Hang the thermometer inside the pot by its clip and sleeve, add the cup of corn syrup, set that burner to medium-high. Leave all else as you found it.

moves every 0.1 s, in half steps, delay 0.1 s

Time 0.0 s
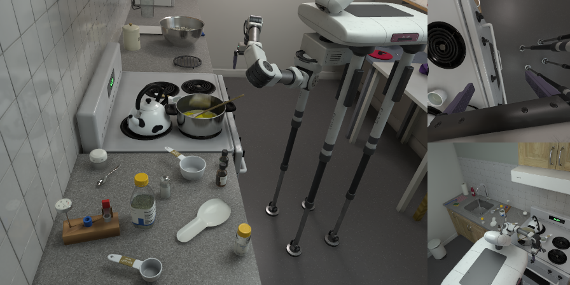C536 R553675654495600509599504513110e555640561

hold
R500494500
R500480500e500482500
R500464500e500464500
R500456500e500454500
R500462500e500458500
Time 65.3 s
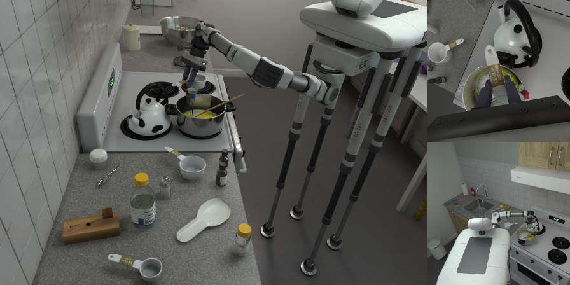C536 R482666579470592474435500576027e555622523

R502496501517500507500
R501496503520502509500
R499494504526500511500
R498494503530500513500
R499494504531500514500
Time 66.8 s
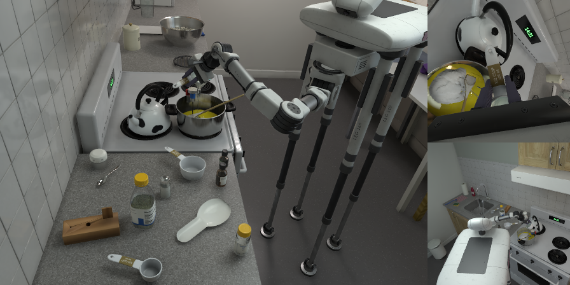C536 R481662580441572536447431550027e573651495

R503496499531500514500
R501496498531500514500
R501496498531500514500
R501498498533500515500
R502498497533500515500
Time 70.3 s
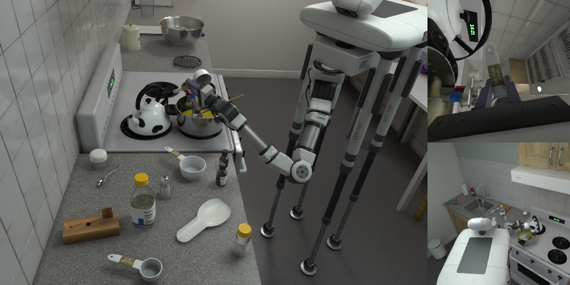C536 R483662576427481566490408462026e599719508

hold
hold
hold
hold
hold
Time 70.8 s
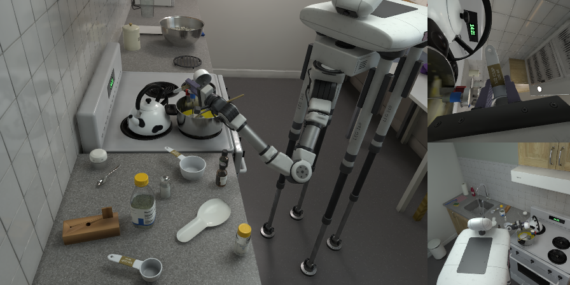C536 R483662576427481566490408462026e599719508

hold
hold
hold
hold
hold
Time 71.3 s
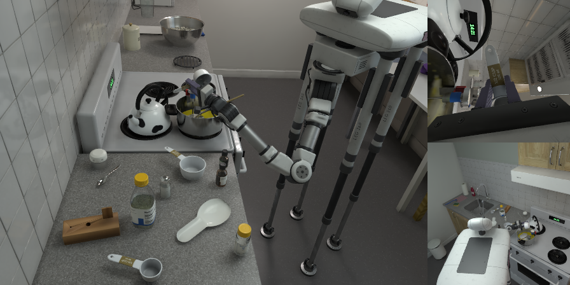C536 R483662576427481566490408462026e599719508

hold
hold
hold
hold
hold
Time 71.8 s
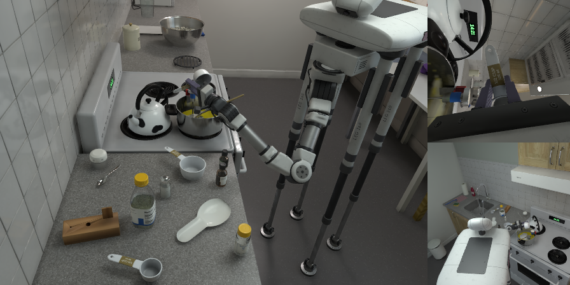C536 R483662576427481566490408462026e599719508

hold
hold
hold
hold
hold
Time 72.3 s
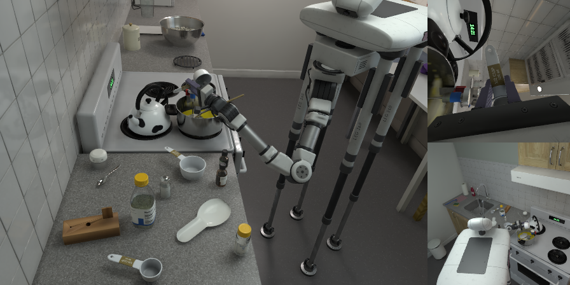C536 R483662576427481566490408462026e599719508

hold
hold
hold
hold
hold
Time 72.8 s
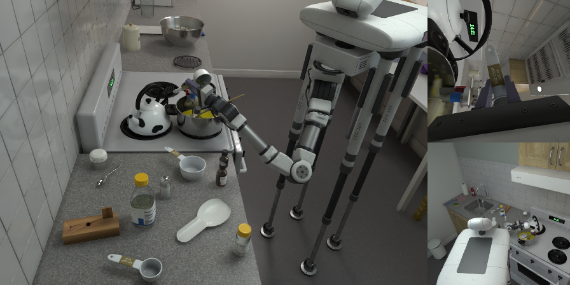C536 R483662576427481566490408462026e599719508

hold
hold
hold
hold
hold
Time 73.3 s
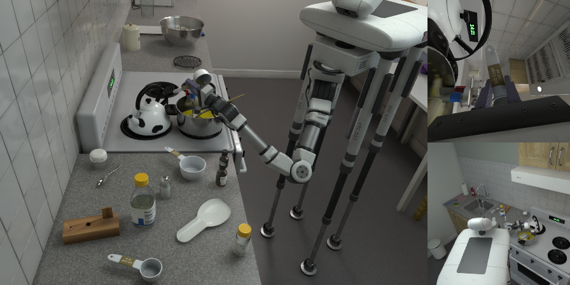C536 R483662576427481566490408462026e599719508

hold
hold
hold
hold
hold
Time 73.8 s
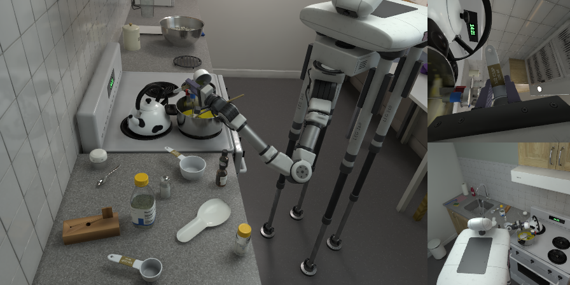C536 R483662576427481566490408462026e599719508

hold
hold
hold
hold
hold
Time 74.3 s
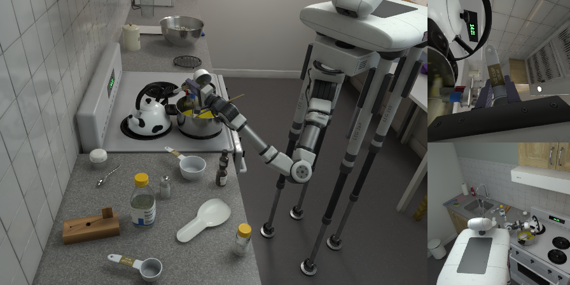C536 R483662576427481566490408462026e599719508

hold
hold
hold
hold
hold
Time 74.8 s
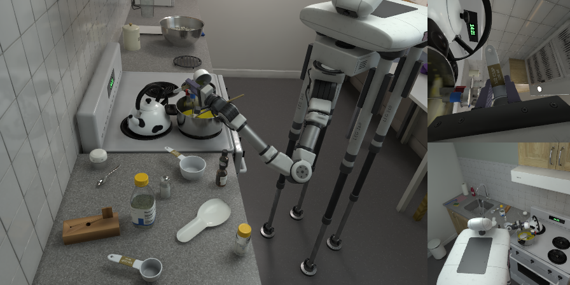C536 R483662576427481566490408462026e599719508

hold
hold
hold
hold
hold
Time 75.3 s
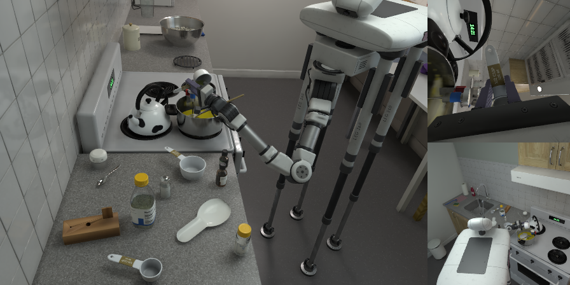C536 R483662576427481566490408462026e599719508

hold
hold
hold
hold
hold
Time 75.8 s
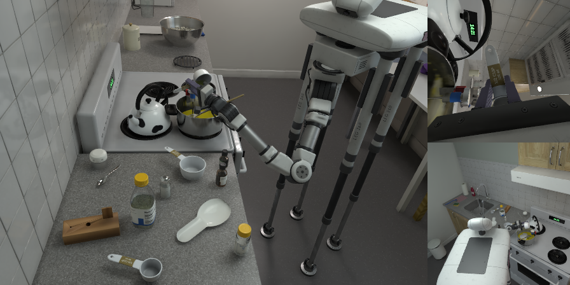C536 R483662576427481566490408462026e599719508

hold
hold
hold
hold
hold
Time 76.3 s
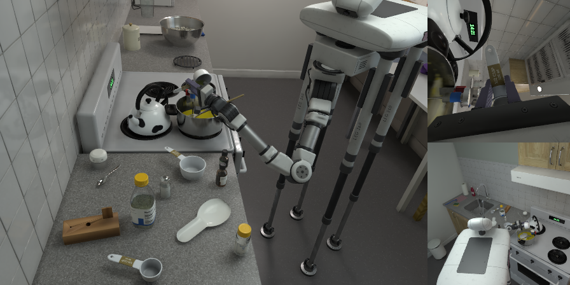C536 R483662576427481566490408462026e599719508

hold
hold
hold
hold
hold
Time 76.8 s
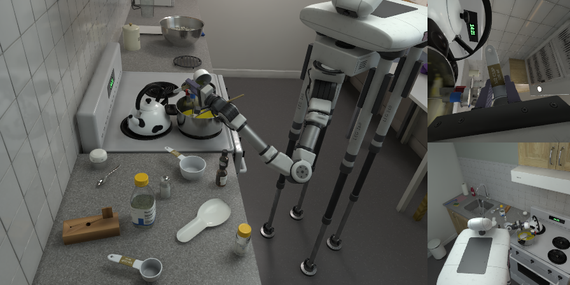C536 R483662576427481566490408462026e599719508

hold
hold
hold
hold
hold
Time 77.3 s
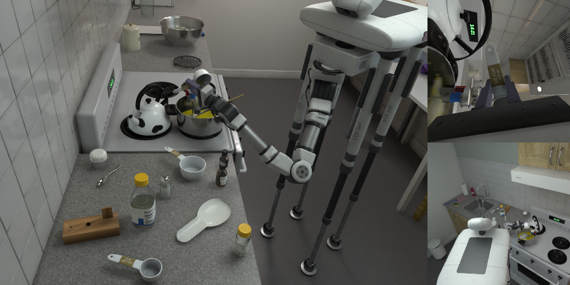C536 R483662576427481566490408462026e599719508

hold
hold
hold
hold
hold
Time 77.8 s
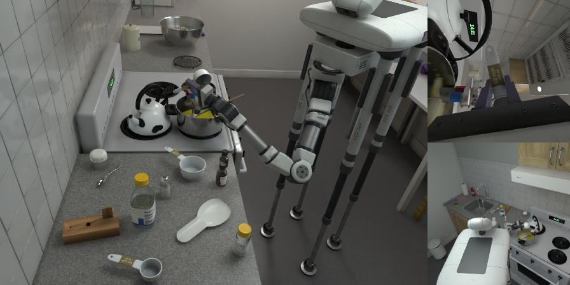C536 R483662576427481566490408462026e599719508

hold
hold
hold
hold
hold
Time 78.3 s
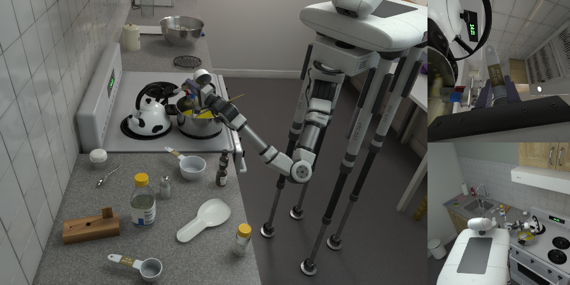C536 R483662576427481566490408462026e599719508

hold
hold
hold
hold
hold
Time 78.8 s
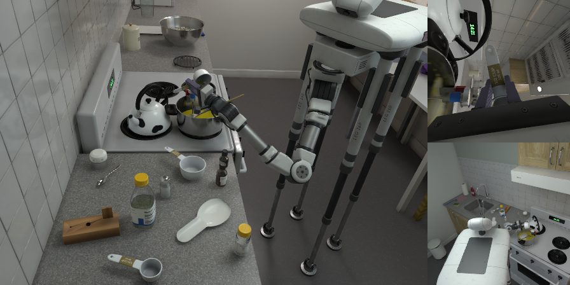C536 R483662576427481566490408462026e599719508

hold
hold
R500500500497500498500
R499500502491500496500
R498498503481500492500
